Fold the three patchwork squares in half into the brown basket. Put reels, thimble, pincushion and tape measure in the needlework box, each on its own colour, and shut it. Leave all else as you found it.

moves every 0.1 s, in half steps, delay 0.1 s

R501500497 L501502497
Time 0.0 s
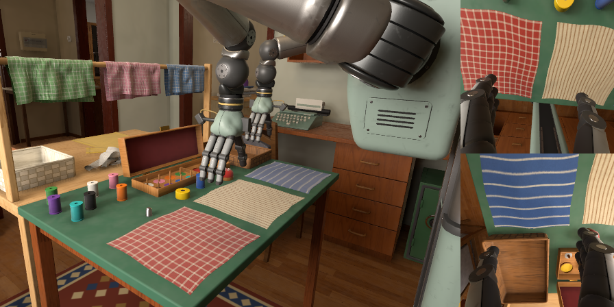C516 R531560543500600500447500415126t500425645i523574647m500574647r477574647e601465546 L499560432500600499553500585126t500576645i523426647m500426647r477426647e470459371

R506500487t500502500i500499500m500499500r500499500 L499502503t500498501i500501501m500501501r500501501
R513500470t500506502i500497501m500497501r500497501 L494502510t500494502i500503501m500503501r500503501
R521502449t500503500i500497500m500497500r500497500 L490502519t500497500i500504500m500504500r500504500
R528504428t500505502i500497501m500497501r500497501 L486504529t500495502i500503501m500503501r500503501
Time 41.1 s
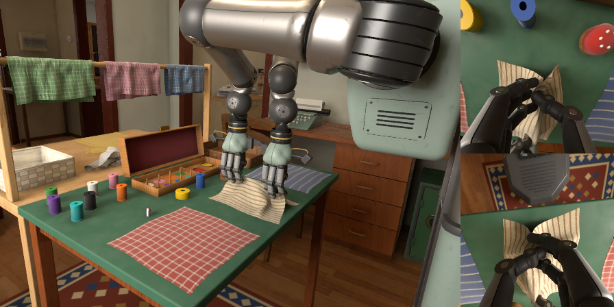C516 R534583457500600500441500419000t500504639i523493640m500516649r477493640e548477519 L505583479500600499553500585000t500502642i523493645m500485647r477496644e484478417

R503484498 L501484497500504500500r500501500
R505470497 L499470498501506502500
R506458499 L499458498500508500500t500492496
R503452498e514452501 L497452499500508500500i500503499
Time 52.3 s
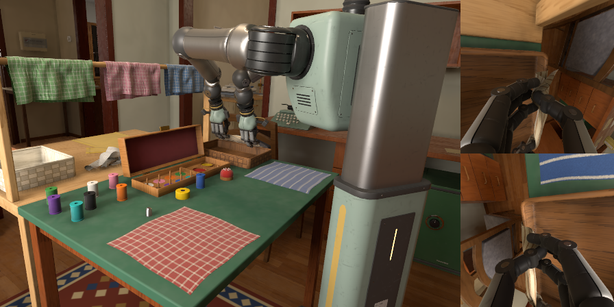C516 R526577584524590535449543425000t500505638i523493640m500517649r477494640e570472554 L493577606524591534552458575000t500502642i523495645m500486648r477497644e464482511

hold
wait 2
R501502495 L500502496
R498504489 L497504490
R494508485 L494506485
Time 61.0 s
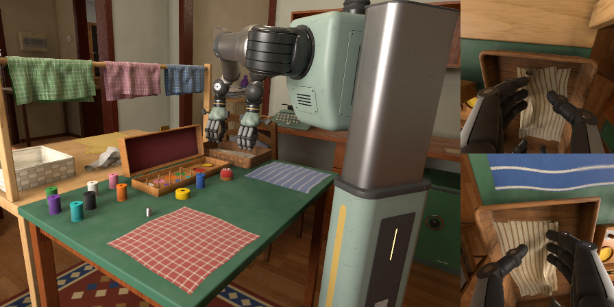C516 R521580573494599492444490418029t500476645i523522646m500522646r477522647e593477571 L485580595495599490557511582028t500524645i523478646m500478647r477478646e497484530

R506520503497500502500t500504500i500495500m500495500r500495500 L503518501498500504500t500495500i500505500m500505500r500504500e548550511
R503520501t500504500m500496500r500496500 L502520499t500495500i500504500m500504500r500505500e541552506
R503518501t500504499r500498499 L502520496t500497499i500501500m500502499r500501500e520530502
R503516501t500513496i500494498m500494498r500493498 L502518492t500492498i500504499m500505499r500504499e500506500
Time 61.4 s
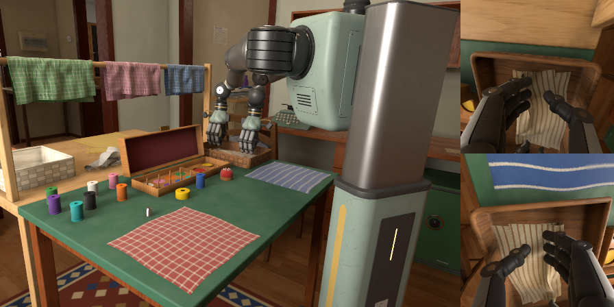C516 R523584574492599489444487418018t500481645i523517646m500517646r477517647e595480572 L486584597493599488556514581017t500519645i523484646m500484647r477483646e506493532

R503516498t500502500i500499500m500499500r500499500 L502512492t500499500i500501500m500501500r500501500e496498498
R501516497t500504498i500497499m500497499r500497499 Lt500496498i500502499m500502499r500503499
R502510499t500496502i500502501m500502501r500502501 Lt500502501i500499500m500499500r500500501
R502504499r500502501
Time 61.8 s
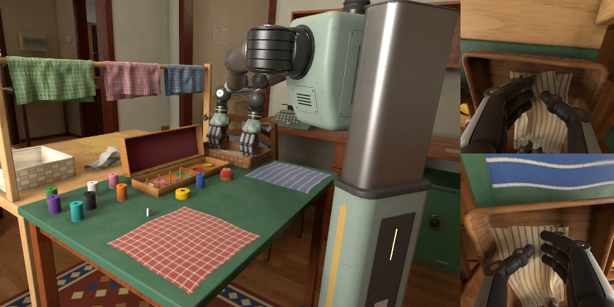C516 R523588575492599489444487418009t500487643i523514646m500514646r477513646e595483572 L486587597492599488556514581010t500514643i523486646m500487646r477485646e506494532

Li500499501m500498501
hold
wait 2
L500500493
R499500498 L499498491
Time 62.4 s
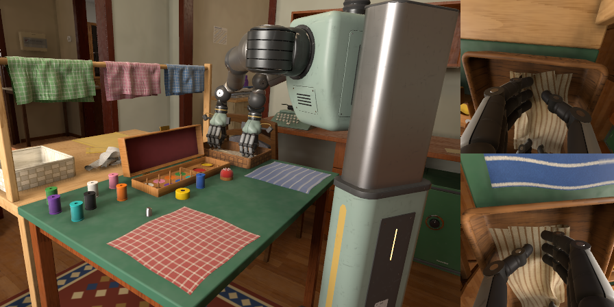C516 R523588575492599489444487418014t500484645i523515646m500515646r477515647e595483573 L486587597492599488556514581013t500516645i523485647m500485647r477485647e506494532

hold
hold
hold
L503502494506500494500
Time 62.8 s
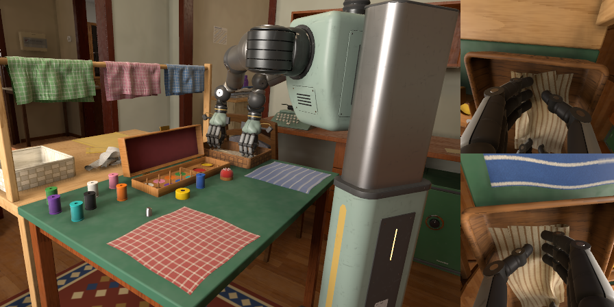C516 R523588575492599489444487418014t500484645i523515646m500515646r477515647e595483572 L486586597492599488556514581013t500516645i523485647m500485647r477485647e505493532

L504502495515500489500
R501502497 L502498499523500484500
R500502496 L504494502528500481500
L506492506528500481500
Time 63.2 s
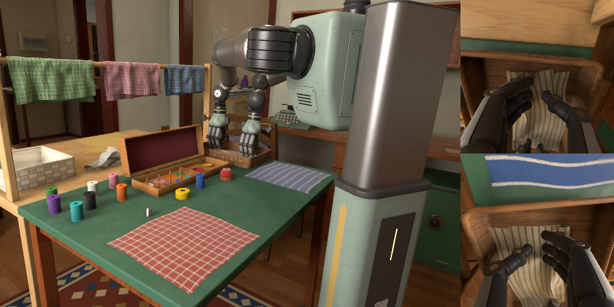C516 R523588575492599489444487418014t500484645i523515646m500515646r477515647e595483572 L486587597501600500557499582013t500516645i523485647m500485647r477485647e483486524

L507496505525500483500
L507500505520500486500
L506500503515500489500
R503502498 L505502501508500493500
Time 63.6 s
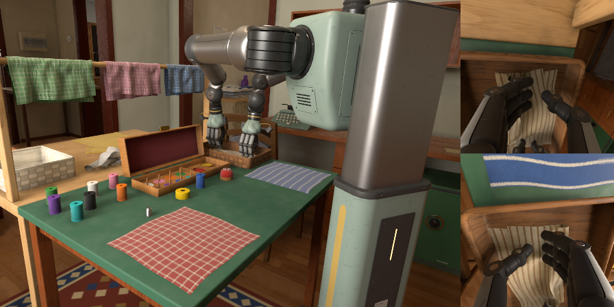C516 R523588575492599489444487418014t500484645i523515646m500515646r477515647e595483572 L487586599511598516556481581014t500516645i523485647m500485647r477485647e472486518

R503504498 L504504502503500498500
R502506499 L505508501502500499500
R502506499 L505512501
R502508499 L503516501
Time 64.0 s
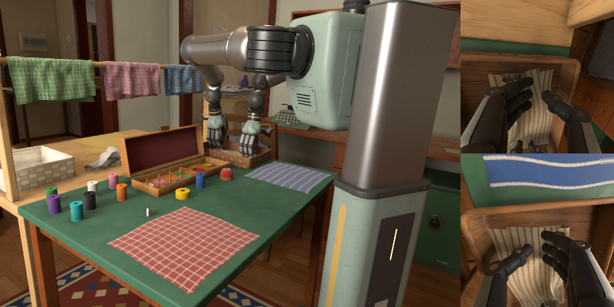C516 R523588575492599489444487418014t500484645i523515646m500515646r477515647e595483572 L488586600514597520555476580014t500516645i523485647m500485647r477485647e469487516

R502508499 L503520501
R502508499 L502518499
R503508498 L502514499
R502508496 L502508499
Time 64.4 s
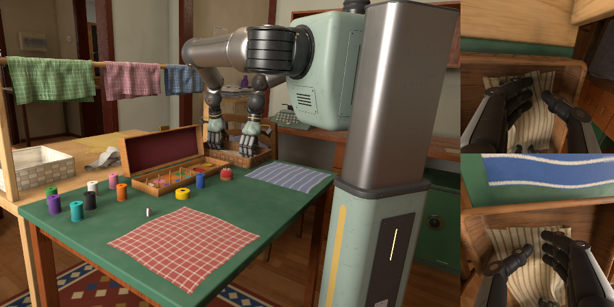C516 R523589575492599490444487418013t500485644i523515646m500515646r477515647e594484572 L488590600514597520555476580014t500516645i523485647m500485647r477485647e470490517

Rt500498501
hold
Rt500497501
hold
Rt500497502
R501506497t500497502 L502504499
R501504497t500496502 L502506499
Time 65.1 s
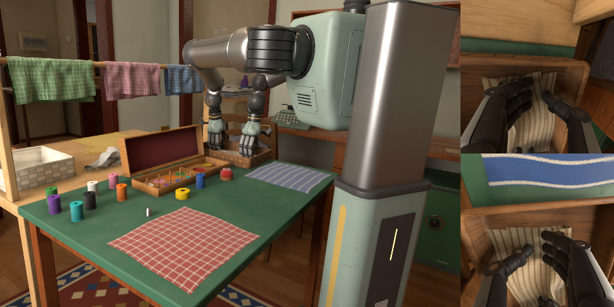C516 R523589575492599490444487418013t500484644i523515646m500515646r477515647e594484572 L488591600514597520555476580013t500516645i523485646m500485647r477485647e471490517

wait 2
L502506499
Li500498500
Li500498501r500499500
hold
Rt500496501
Lr500499500
R504506500
R506506503 L504506502i500497501m500499501
R507506505 L506506506
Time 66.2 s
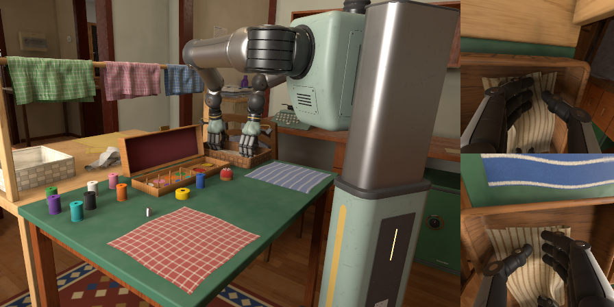C516 R523589575492599490444487418014t500483645i523515646m500515646r477515647e594484572 L488591600514597520555476580013t500516645i523486646m500485646r477485646e471491517

R508506507 L508506507
R508506509 L508506507
R509504511t500496502 L508506507
R508504507 L507506505
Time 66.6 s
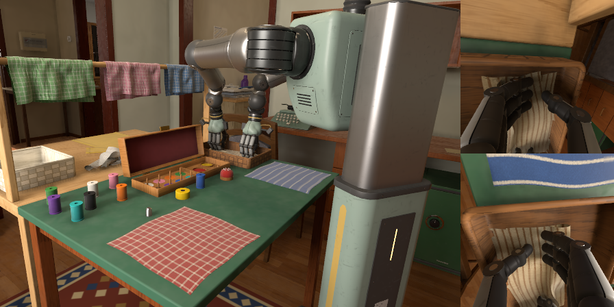C516 R524589576492599490444487418014t500483645i523515646m500515646r477515647e595484573 L490591602514597520555476580013t500516645i523485646m500485647r477485646e473491518

R507506505
L503506501
Li500498501m500498500
hold
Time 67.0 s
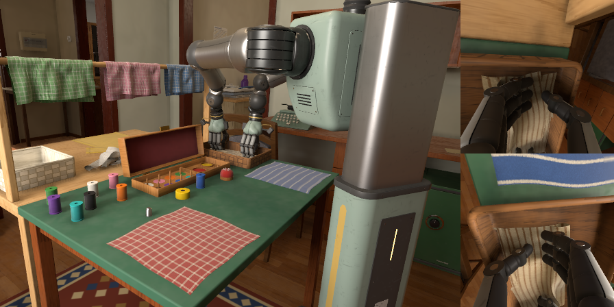C516 R524589577492599490444487418014t500484645i523515646m500515646r477515647e596484573 L490591603514597520555476580013t500516645i523485646m500485647r477484646e474491519

Li500498502
hold
R504506500t500495501 L503506498m500499501
R505506501 L505506501
R506506503 L506508503502500499500i500497501
R506504503t500495502 L507508505503500498500i500497501
R506504503e500496500 L507508505
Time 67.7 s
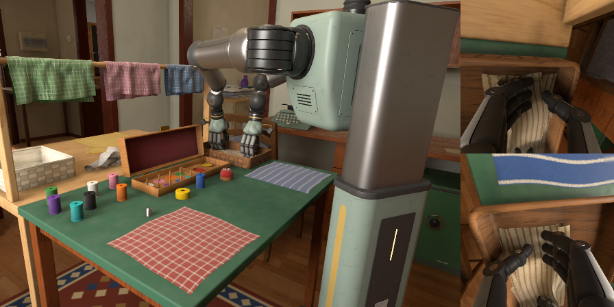C516 R524589578492599490444487418014t500483645i523515646m500515646r477515647e596484573 L490591604514597520555475580014t500516645i523485647m500484647r477484646e474491519

R506504503e500494500 L508508507501500497500
R506506503e500500500 L508508507502500496500i500496501
R506506503 L508508507
R507506505 L507508505
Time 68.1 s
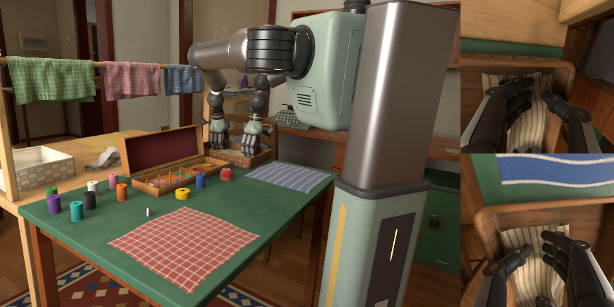C516 R525589578492599490444487418015t500483645i523515646m500515646r477515647e596483573 L492591605515596522554473579014t500516645i523485647m500485647r477484646e474492520

L508508507501502497500
R505506504t500496501 L506508503502502496500
L506508503
hold
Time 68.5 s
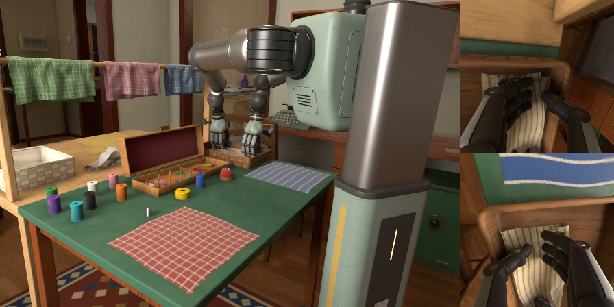C516 R525589579492599490444487418014t500483645i523515646m500515646r477515647e596483573 L492591607517596523554471579013t500515644i523485647m500485647r477484646e475493520

R504504500 L505508501500500500500t500503501
hold
Lt500504501
hold
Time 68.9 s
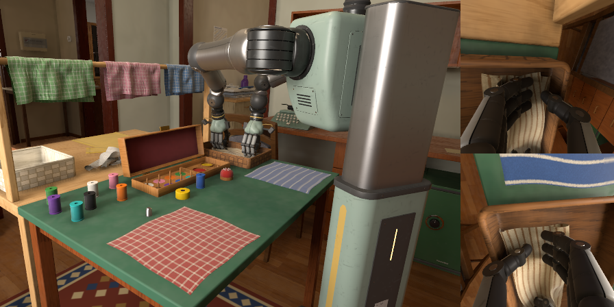C516 R526589579492599490444487418015t500482645i523515646m500515646r477515647e596483573 L492591607517596524554471579012t500515644i523485647m500485647r477484646e475493520

R503502501t500497501 L504504500t500505501
R503496501 L504498500
R502488499t500498501 L503488498
R502482496t500501500 L501480495t500504501i500498501m500500499
R501476495t500502499 L499474491t500502501i500501500m500501500
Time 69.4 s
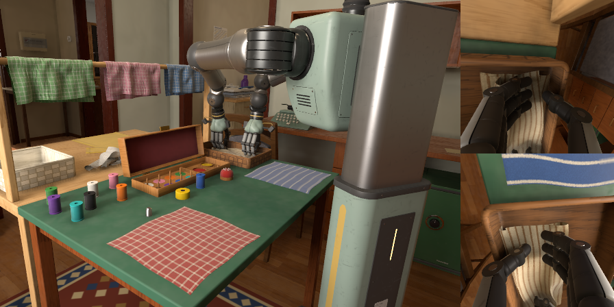C516 R526587580492599489444487418017t500480646i523515646m500515646r477515647e597482573 L493589607517596524554471579016t500518645i523482648m500484647r477484646e474492519

R500474493t500501499i500502500m500502500r500502500 L500470488i500501499m500499500r500499500
R499474491502500499500 L498470485498500501500t500499500
R501474490503500498500r500502500 L499470482495500503500t500500499i500500499m500498500r500498500
R501472486505500497500t500496500i500504500m500504500r500504500 L498468480491500508500t500503499i500496500m500496500r500496500
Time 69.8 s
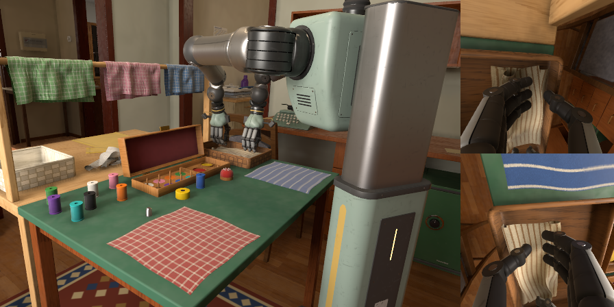C516 R525581578493599490444488418017t500482645i523517646m500517646r477516647e598479573 L492583605516596523554472579018t500519646i523483647m500484647r477484646e471488518

R501468481509500495500t500498500i500502500m500502500r500502500e487466489 L499464475487500510500t500501500i500499500m500499500r500499500
R503466477509500492500t500496500i500504500m500504500r500504500 L500462472485500511500t500503500i500496500m500496500r500496500
R502466476509500492500t500499500i500501500m500501500r500501500 L498464469484500509500t500501500i500498500m500498500r500498500
R501472478508500493500t500496500i500504500m500504500r500504500 L497470471484500509500t500505500i500495500m500495500r500495500
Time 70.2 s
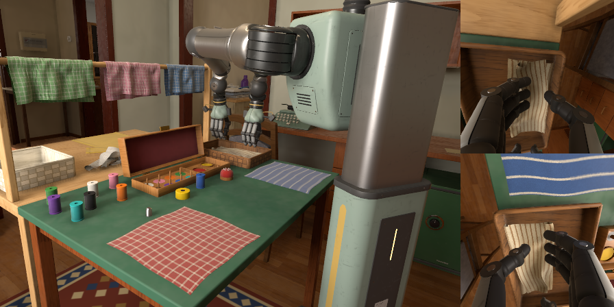C516 R526574574497600496444495417024t500479645i523520646m500520647r477520647e596472572 L491575599510599514556483581023t500521645i523480647m500480647r477480647e473481518

R503480485509500495500t500493500i500507500m500507500r500507500 L500478479489500509500t500507500i500493500m500493500r500493500
R501492490t500492500i500507500m500507500r500508500 L503490489t500507500i500493500m500493500r500493500
R501498497i500505500m500505500 L501498495498500501500t500505500
Rt500497500
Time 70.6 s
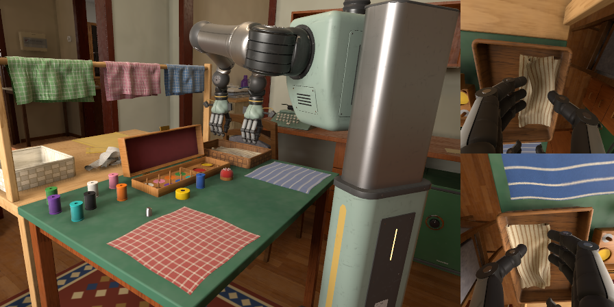C516 R526570572500600501444501417036t500472645i523526647m500526647r477526647e594468569 L491571596505600507556491582036t500527645i523473647m500473647r477474647e476476520

Rr500501500
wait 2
L502502499
L503502501
hold
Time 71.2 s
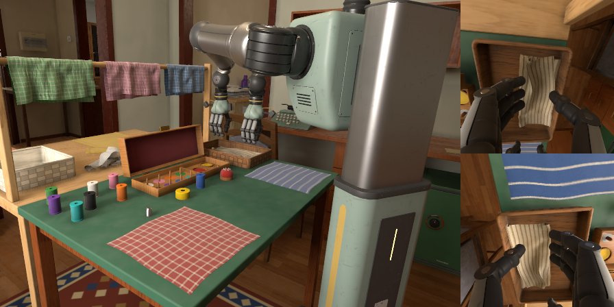C516 R526570572500600501444501417039t500471645i523528647m500528647r477528647e594468569 L491571596506600507556491582039t500529645i523472647m500472647r477472647e476476520

hold
hold
R515498482t500499500i500501500m500501500 L516498484498500501500t500501500r500499500
R531494466r500501500 L532494468497500502500i500499500m500499500
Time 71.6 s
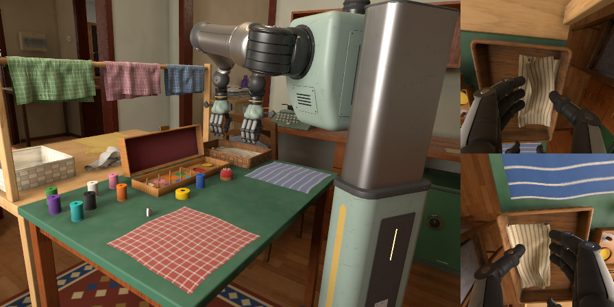C516 R526570572500600501444500417039t500471645i523528647m500528647r477528647e594468570 L491571596506600507556491582039t500529645i523472647m500472647r477472647e477477520

R547492450t500498500i500502500m500502500 L547492450496500505500t500502500m500498500r500498500
R559492438t500499500i500501500m500501500 L558492436494500506500t500501500m500499500r500499500
R563494433t500498500i500502500m500502500r500502500e537484509 L563494433493500504500t500502500i500498500m500498500r500498500
R561496434499502498500i500501500m500501500 L562496436495500503500r500499500
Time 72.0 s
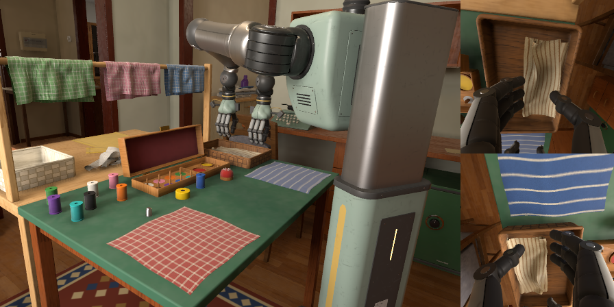C516 R536568560499600501444501417042t500469645i523529647m500529647r477529647e603465573 L502569585502600504557496582042t500531645i523471647m500471647r477471647e473473517

R560498435i500502500m500502500 L560498435495502503500t500502500r500499500e502478496
R558500436i500501500m500501500r500501500 L557500435r500499500e508470498
R558500436 L556502437497502502500e503484498
R558502436 L558502436e503498501
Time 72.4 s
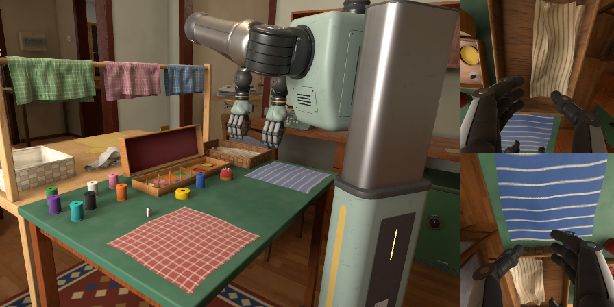C516 R547568548500600501443501418045t500468645i523531647m500531647r477530647e608464574 L513568573501600501557499582045t500532645i523470647m500470647r477470647e473470516

R560504433 L559506434497500499500e504502502
R561508430499502498500 L559510431497502499500e512488505
R562512427 L561514430e521480509
R559516431498502501500 L556514433498502501500
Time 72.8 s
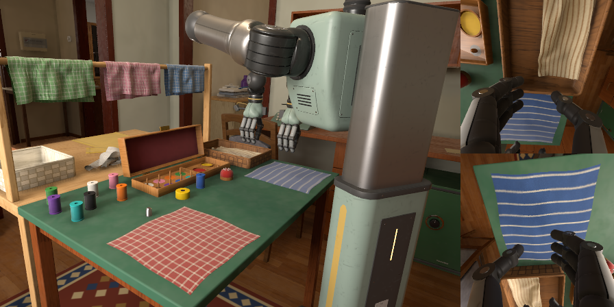C516 R560568534500600501442501418045t500468645i523531647m500531647r477531647e611464574 L526569559500600500558500581045t500532645i523470647m500470647r477469647e474469516

R542514453498502501500 L539512452
R523510473 L523510473
R515508482 L513510483
R514510480e498520504 L512510484
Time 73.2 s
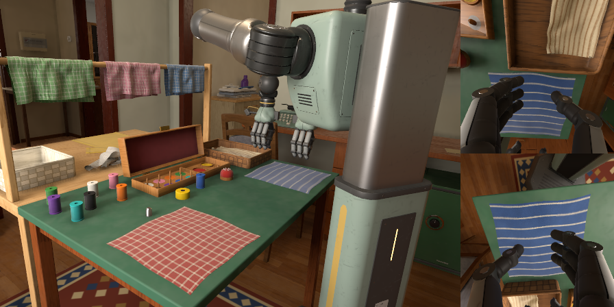C516 R569571524499600500442500419045t500468645i523531647m500531647r477531647e609467575 L535571549500600499559501581045t500532645i523470647m500470647r477469647e477468518

R513510479e508588518 L515508482500502500500
R510508485e520634523 L515510482
R507506496499502498500e520594514 L516516484
R503504501 L513520486
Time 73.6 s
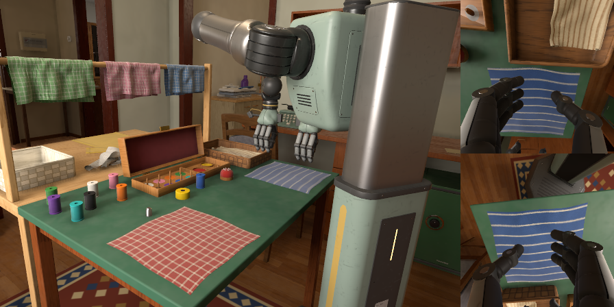C516 R572573520500600499441499419045t500468645i523531647m500531647r477531647e611487578 L538574545500600499559501580045t500532645i523470647m500470647r477469647e478470520

L506514490
hold
hold
hold
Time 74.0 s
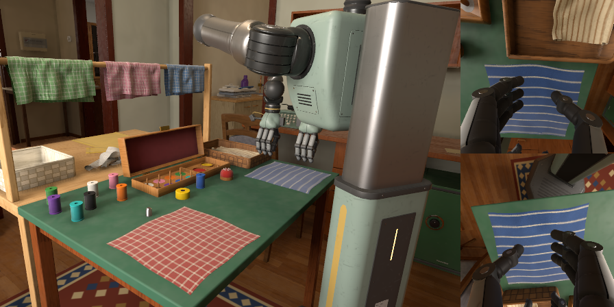C516 R572573520500600500441500419045t500468645i523531647m500531647r477531647e611488578 L539576544500600499560501580045t500532645i523470647m500470647r477469647e479471520

hold
hold
L499500498
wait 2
R501510495 L499508498
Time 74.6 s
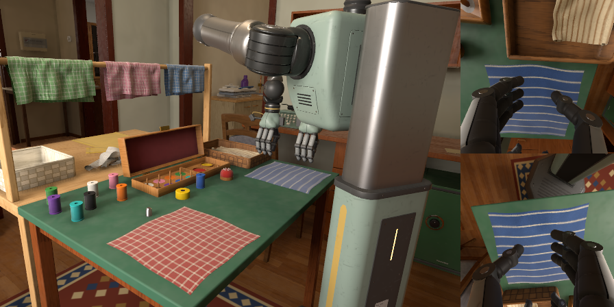C516 R572573520500600500441500419045t500468645i523531647m500531647r477531647e610487578 L539576544500600499560501580045t500532645i523470647m500470647r477469647e479471520

R503522494e496498498 L499518498
R504532491501500502500e493490500 L501526497
R504536491e490484499 L503530498
R504536491e486486496 L503532498498498501500
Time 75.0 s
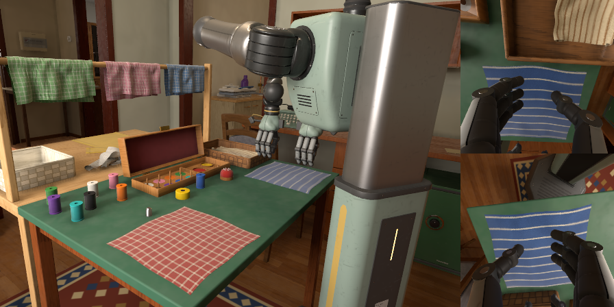C516 R573577519500600500441500419045t500468645i523531647m500531647r477531647e609488578 L539579544500600499560501580045t500532645i523470647m500470647r477469647e479473520

R505534493e485488495 L502532496
R505532493e489490497 L501528495
R505528493e495500499 L501524497
R504524495e497506499 L501524497
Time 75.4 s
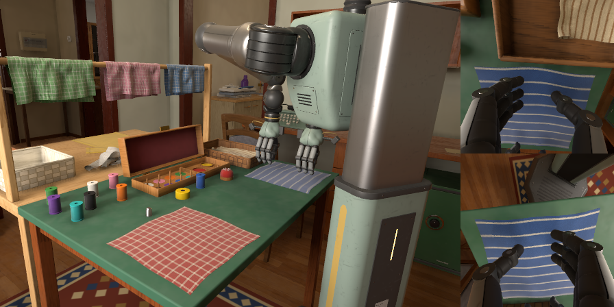C516 R573584518499600500441500419045t500468645i523531647m500531647r477531647e605486576 L539585543499600498559502581045t500532645i523470647m500470647r477469647e480477522

R504524495 L501522497
R502522496 L501520497
R502522496 L502522496
R502518496 L503518498
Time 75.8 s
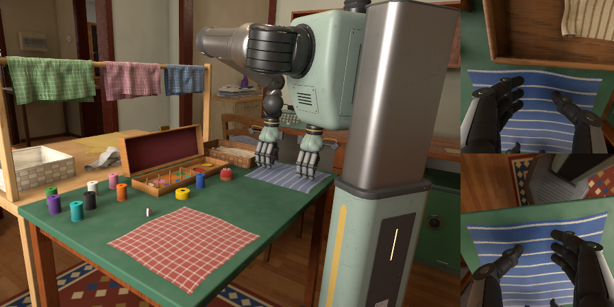C516 R574589517499600500441500419045t500468645i523531647m500531647r477531647e604489576 L539590543499600498559502581045t500532645i523470647m500470647r477469647e481480523

R502516496 L501516497
R501510497 L501512497
R501508497 L501508497
L501508497
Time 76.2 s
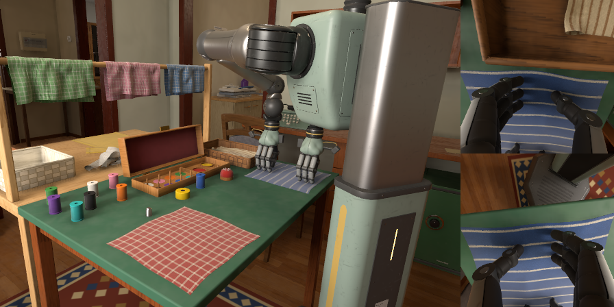C516 R574591517499600500441500419045t500468645i523531646m500531647r477530647e603491576 L540593543499600498559502581045t500532645i523469647m500470647r477469647e481482523

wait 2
Rt500503499i500499500m500499500r500499500 Lt500498500i500501500m500502500r500501500
Rt500508498i500496499m500496499r500496499 Lt500492498i500504499m500505499r500504499
Rt500514497i500493499m500493499r500493499 Lt500486497i500507499m500508499r500507499
Rt500516496i500492499m500492499r500492499 Lt500485496i500508498m500509498r500507498
